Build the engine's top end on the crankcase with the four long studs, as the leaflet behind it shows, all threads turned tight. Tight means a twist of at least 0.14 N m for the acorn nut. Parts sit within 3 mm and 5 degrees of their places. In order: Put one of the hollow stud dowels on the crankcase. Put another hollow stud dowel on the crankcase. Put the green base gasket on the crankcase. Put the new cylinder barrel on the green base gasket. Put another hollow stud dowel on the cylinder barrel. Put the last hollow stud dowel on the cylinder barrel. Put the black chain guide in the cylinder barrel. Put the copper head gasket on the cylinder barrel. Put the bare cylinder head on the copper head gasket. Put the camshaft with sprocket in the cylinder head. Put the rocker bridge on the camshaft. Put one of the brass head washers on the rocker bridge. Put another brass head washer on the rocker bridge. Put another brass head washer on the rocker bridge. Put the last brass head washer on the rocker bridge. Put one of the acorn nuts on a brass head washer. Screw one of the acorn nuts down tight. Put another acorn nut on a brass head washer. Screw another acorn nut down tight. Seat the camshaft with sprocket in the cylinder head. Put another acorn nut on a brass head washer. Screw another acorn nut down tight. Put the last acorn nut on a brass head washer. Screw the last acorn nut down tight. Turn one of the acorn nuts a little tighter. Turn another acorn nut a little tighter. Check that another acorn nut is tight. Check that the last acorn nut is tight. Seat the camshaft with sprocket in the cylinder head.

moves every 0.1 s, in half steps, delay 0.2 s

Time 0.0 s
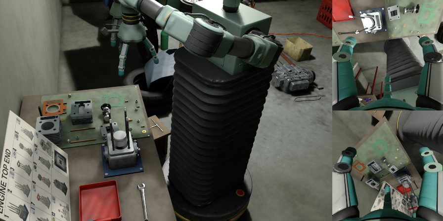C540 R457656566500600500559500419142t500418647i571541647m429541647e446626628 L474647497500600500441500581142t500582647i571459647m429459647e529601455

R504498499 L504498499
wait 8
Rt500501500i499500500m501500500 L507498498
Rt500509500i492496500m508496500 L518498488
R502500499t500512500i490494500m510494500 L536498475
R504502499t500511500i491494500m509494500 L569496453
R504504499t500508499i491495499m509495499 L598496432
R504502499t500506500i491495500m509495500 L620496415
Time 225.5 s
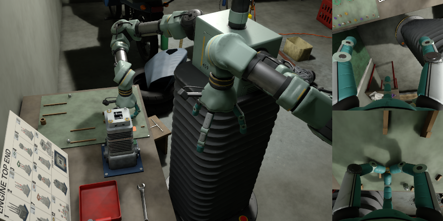C540 R461743529500600500522500597011t500486633i511507633m489507633e454667597 L536647410500600500449500586142t500582647i571459647m429459647e595610380

Rt500503497i494496495m506496495
R502498500t500505496i493496494m507496494
Ri493496495m507496495
hold
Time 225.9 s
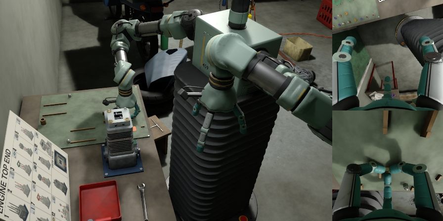C540 R461743529500600500522500597011t500486632i511506632m489506633e454667597 L536647410500600500449500586142t500582647i571459647m429459647e595610380

hold
R502484500
R502464500500502500500
R501430494500508500500
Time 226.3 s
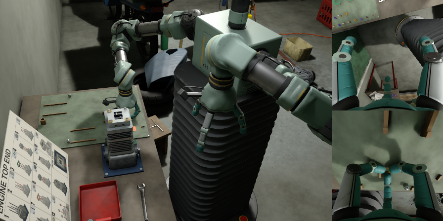C540 R462743529500600500522500597011t500486632i511506632m489506632e454667597 L535647410500600500449500586142t500582647i571459647m429459647e595610380

R503402484500516500500
R504382466500528500500
R507372451500538500500
R508372434500548500500
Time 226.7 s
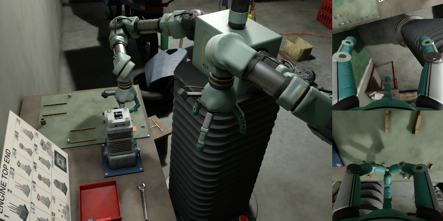C540 R462730527500600500529500596011t500486632i511506632m489506632e453663597 L535646410500600500449500586142t500582647i571459647m429459647e595610380

R511378423500554500500
R513386413500556500500
R512390405500558500500
R513396399500556500500
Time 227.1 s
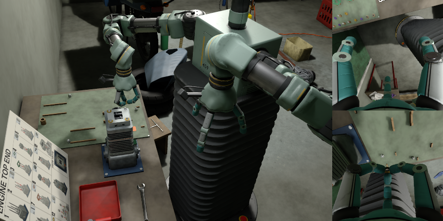C540 R463708515500600500556500583011t500486632i511506632m489506632e447655585 L535647410500600500449500586142t500582647i571459647m429459647e595610380

R514404395500554500500
R515414391500550500500
R514426393500544500500
R512446403500532500500
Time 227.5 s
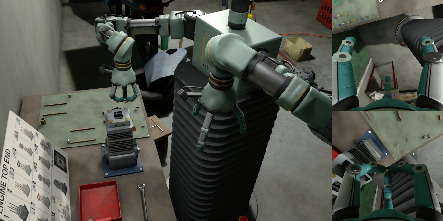C540 R465689496500600500581500558011t500486632i511506632m489506632e442647563 L536647410500600500449500586142t500582647i571459647m429459647e595610380

R511466421500520500500
R508490449500510500500
R505506474
R501512494
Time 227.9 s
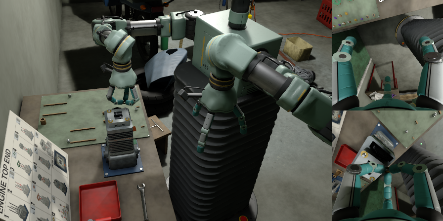C540 R467680478500600501591500542011t500486632i511506632m489506632e443640543 L536647410500600500449500586142t500582647i571459647m429459647e595610380

R500508502
hold
hold
hold
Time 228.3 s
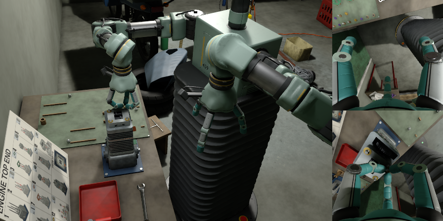C540 R467682476500600500591500541011t500486632i511506632m489506632e444641540 L536647410500600500449500586142t500582647i571459647m429459647e595610380

R502498502
hold
hold
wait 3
Rt500505497m507495495
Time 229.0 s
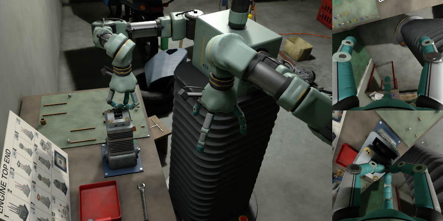C540 R467682476500600500591500541011t500486632i511506632m489506632e444641540 L536647410500600500448500586142t500582647i571459647m429459647e595610380

hold
R501498504
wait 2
R501500504
R501504506
